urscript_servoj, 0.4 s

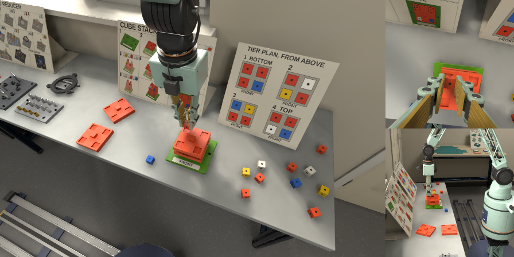R joints 2 23 128 -3 28 0, 593 -28 124, 0 -2 -100, 0 -100 2, 21. Torso joints 28. Camera 247 -213 619, 53 26 -81, 38 -92 -4
servoj([0.0365, 0.4082, 2.2371, -0.0468, 0.4929, -0.0003])
rq_move(224)
set_torso([0.028])

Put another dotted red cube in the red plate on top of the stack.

servoj([0.0414, 0.4211, 2.2437, -0.0026, 0.4770, -0.0413])
rq_move(236)
